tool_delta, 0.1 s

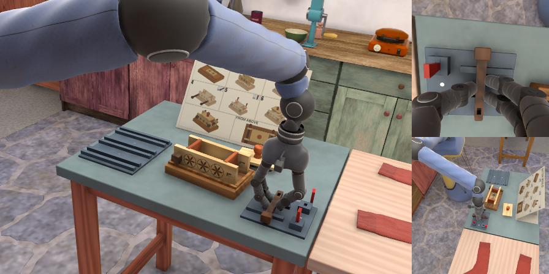R 214 613 877, -5 100 2, -90 -5 43, 11, tips 0 -17 176, 15 16 178, -15 16 178. Base. Camera 652, 3 45 89, 100 -7 0

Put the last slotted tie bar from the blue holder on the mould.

R500508500500500501489t500509497i500493497m500494497 B500500500
